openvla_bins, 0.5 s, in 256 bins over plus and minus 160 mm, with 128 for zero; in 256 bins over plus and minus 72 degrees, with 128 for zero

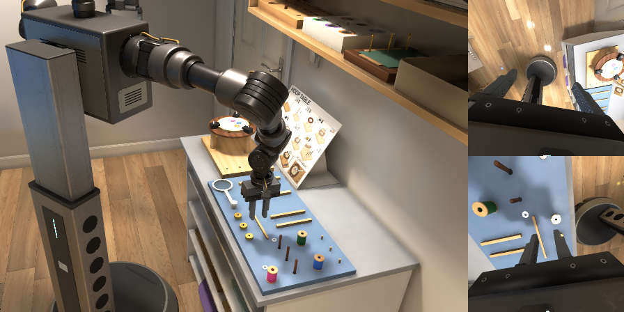R 76 183 1340, -5 87 50, -95 12 -30, 31. L -431 -508 1699, -5 86 50, 99 11 -9, 110. Base. Camera 930, 5 -86 -50

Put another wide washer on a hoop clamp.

138 183 61 128 128 128 71 128 128 128 128 128 128 255 128 128 128
